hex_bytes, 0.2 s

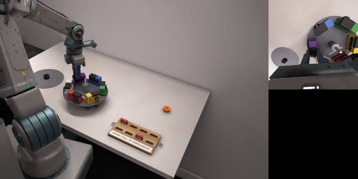R -219 646 929, 0 100 0, 54 0 -84, 23. Camera 759, 5 61 79, 100 -8 0

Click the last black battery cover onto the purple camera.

7FC8007F58008007FFDF5
